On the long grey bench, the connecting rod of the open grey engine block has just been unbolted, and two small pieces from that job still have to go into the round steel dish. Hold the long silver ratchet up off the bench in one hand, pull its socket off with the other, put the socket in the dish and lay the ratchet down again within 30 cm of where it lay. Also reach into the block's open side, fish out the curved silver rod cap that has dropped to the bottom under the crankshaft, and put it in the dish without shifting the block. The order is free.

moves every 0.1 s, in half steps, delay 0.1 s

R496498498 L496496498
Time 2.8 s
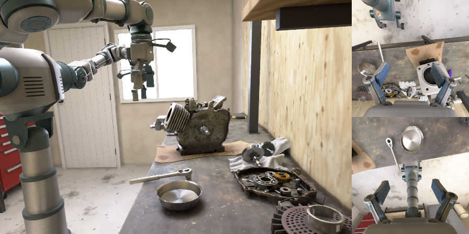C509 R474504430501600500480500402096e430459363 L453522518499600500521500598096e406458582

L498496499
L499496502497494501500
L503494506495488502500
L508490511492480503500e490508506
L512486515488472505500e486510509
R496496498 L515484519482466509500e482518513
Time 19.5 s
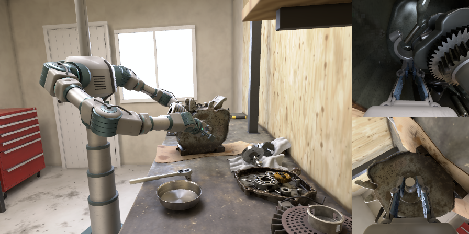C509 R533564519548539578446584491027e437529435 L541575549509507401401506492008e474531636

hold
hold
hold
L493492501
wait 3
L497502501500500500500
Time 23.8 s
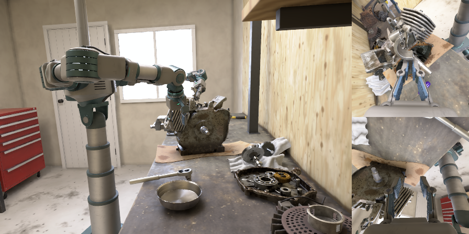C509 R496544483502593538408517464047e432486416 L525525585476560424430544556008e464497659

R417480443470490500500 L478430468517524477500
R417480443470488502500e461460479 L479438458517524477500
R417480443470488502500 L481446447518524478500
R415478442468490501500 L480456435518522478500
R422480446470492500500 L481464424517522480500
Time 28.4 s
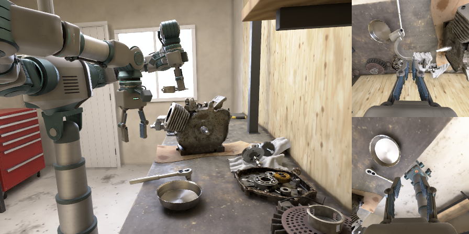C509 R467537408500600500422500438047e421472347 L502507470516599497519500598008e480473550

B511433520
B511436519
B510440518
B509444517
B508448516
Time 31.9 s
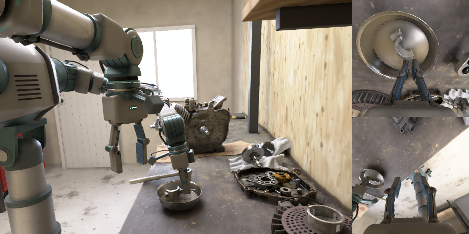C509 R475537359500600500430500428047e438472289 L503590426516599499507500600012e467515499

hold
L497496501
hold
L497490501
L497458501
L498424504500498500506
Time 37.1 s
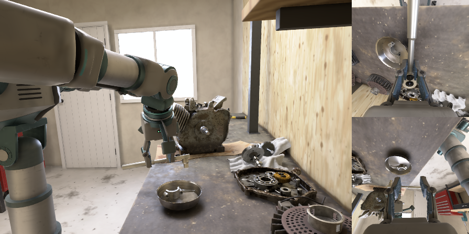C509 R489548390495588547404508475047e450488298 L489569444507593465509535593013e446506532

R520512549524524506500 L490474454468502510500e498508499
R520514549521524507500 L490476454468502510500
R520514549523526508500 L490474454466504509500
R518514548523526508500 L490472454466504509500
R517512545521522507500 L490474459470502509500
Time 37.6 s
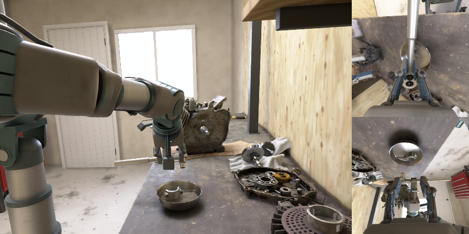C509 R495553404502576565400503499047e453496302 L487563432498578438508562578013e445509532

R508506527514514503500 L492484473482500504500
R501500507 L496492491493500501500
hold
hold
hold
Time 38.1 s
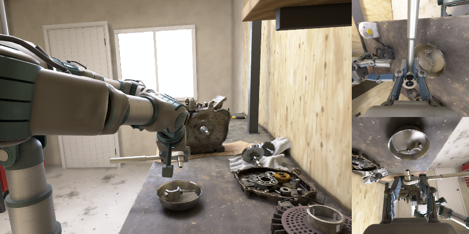C509 R497554409506571571400500508047e453499303 L486561427495571429506571570013e444511532

L496494498501500503500
hold
R497498496
hold
hold
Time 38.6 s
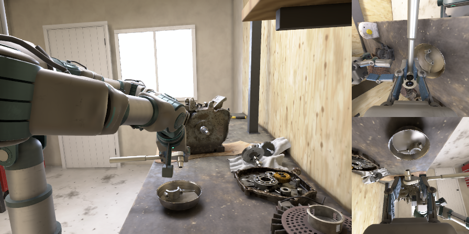C509 R497554409506571571400500508047e453499303 L486560427495571430506570571013e444511532

hold
R506512523498496495496
R514530546498490490492
R513538552500492491500
R509534548501496494494
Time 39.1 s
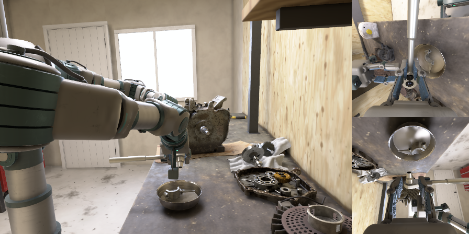C509 R500560417505571570400505503039e457503311 L486561427495571430506570571013e444511532

R500522538
R497508528 L496494498
R497502514
hold
hold
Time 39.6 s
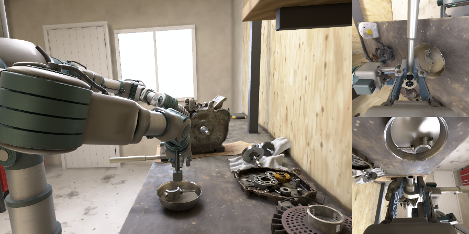C509 R500564424506571571400506502033e460505317 L486561427495571430506570571013e445511532

R497496496500500500479
hold
hold
hold
hold
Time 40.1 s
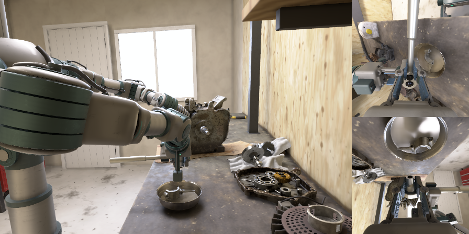C509 R500564423505571571400505502022e460505317 L486561427495571430506570571013e445511532

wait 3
R497498496
R497506489
R498516478
R500522470
R500528466
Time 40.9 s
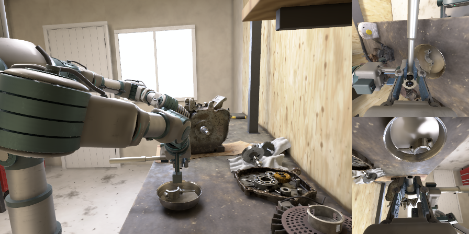C509 R500565422505570571400505503022e459507315 L485562426494571430506570571013e445512531

R502532462
R502532462
R504522471
hold
hold
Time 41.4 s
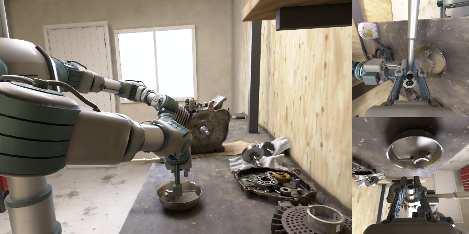C509 R500570417505570571400505503017e457509313 L485562426494571430506570571013e445511531

hold
R498504490498500499516
hold
hold
hold
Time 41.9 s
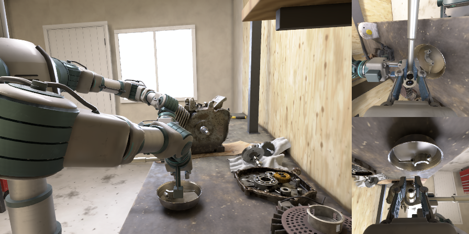C509 R501571416506571571400506503033e457510312 L486561427495571430506570571013e444511532

R496494503
R496480516e512484515
R497466528e517476523
R496464529
R495470527
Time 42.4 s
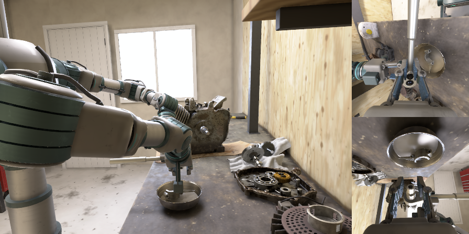C509 R501567420506571571400506502033e459506315 L486561427495571430506570571013e445511532

R497482514
R496492503
hold
R496494498500500500467
hold
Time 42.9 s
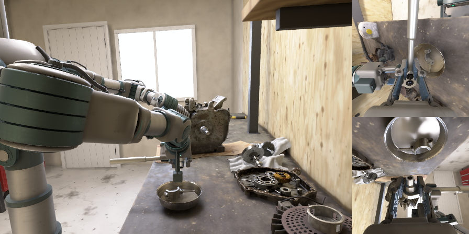C509 R500564423506571570400506502033e460504317 L486560427495571430506570571013e444511532

hold
R496496498
hold
hold
hold
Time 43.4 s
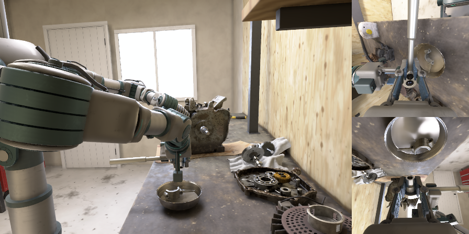C509 R501564423506571570400505502022e460504317 L486560427495571430506570571013e444511532

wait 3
R496498498
R497502492
R500508487
R501512480
R502516479501500498500
R502520474
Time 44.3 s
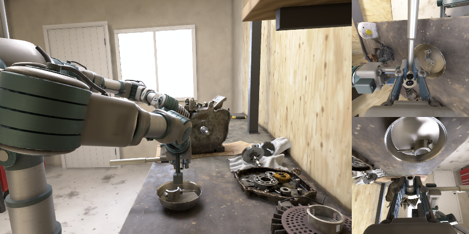C509 R501565422505570571400505502022e460505316 L486561427494571430506570571013e445511531

R502522470
R502522470
R497512485
R497506489
hold
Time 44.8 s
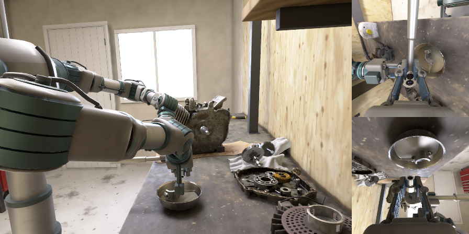C509 R501570417506570571400506502022e457509313 L486560427495571430506570571013e444511532

hold
hold
R496502498486492497500 L507508522513500500500
R496508495472486497500 L515520544526498498500
R497508496468484497500 L520524556531498496500
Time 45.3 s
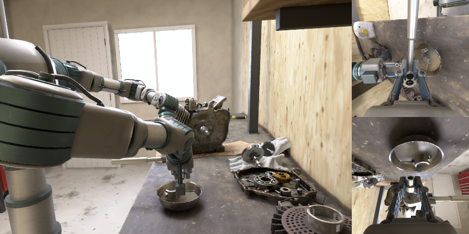C509 R501572416503577564400507496022e460506316 L488563432496578437506563577013e445510532

R497508496467484494500 L520522556533498497500
R498506495467484494500 L518522552533500497500e516482491
R497508492468484497500 L518522552534500495500
R497508492468484497500 L519522553534498495500
R497506494467484494500 L518522552533498497500
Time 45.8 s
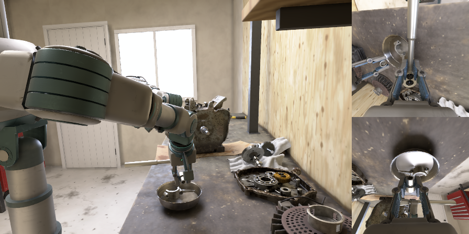C509 R501575415498593537402507479022e465498329 L494571447500593464508536593013e447506531

R497508494467484494500 L518522552535498498500
R498508495469484495500 L518522552535500498500
R499506493469482495500 L519528553533500497500
R498510495469484495500 L518536548531498496500
R496534495475488496500 L510552532522498498500
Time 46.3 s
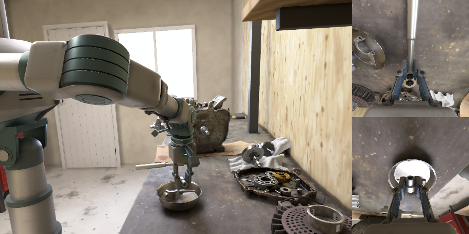C509 R501578414499600507407502463022e468493344 L500581462504600494508505600013e451506527

R496556495484492496500 L503562515512500499500
R497556496492496498500 L500554504
R497542496498498499514 L498538499503500499527
R497520496 L497518496
L495506497
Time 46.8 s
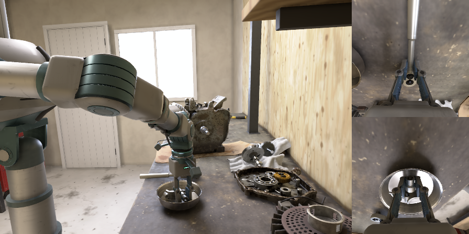C509 R501591414500600499409500459026e468499350 L501593464505600500508500600016e452511524

hold
R498498499
hold
hold
hold
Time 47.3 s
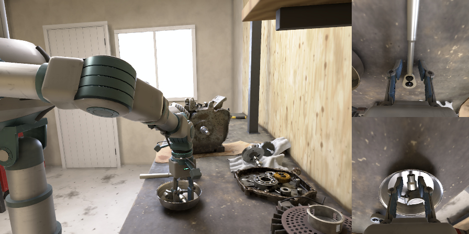C509 R501591414500600500409500459036e468500350 L501594464505600500508500600040e452511524

R496490498 L498492499
R496456498e503470499 L498462499e502480505
R498416499 L496428498500500500503e502462510
R496398498 L495412497e499464511
R496398498500500500503 L496412495500500500503e496468512
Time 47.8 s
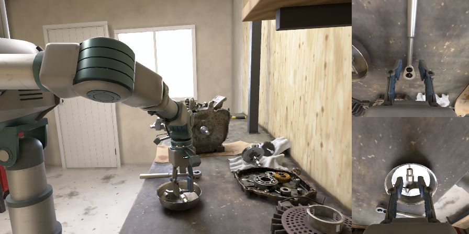C509 R501577414501600500409501458036e469490348 L501582465505600500508500600043e452505527

R496400498500502500503 L497414496
R498406499 L499420497
R499442497499500502500 L498452499
hold
R498498499 L499496497
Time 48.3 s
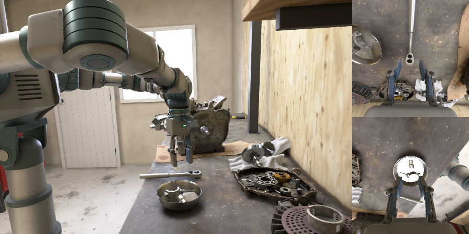C509 R501558414500600500409500459039e468479345 L500567465505600500508500600044e451499528

R498498499
hold
hold
hold
hold
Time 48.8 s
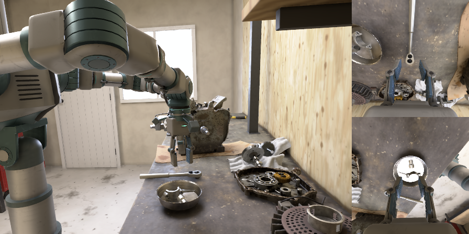C509 R501559414500600499409500459039e468480345 L501566464505600500508500600044e451499528

hold
hold
hold
hold
hold
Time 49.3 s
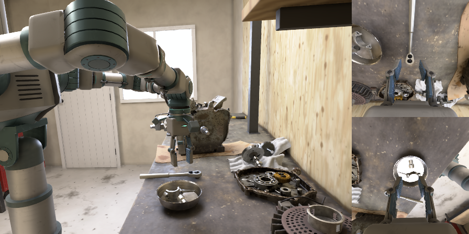C509 R501559414500600499409500459039e468480345 L501567464505600500508500600044e451499528

hold
hold
hold
hold
hold
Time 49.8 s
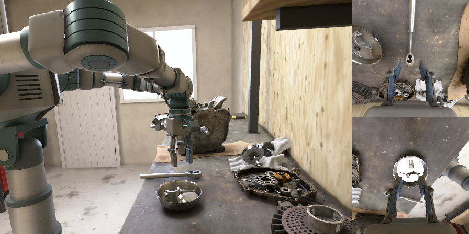C509 R501559414500600499409500459039e468480345 L501567464505600500508500600044e451499528

done
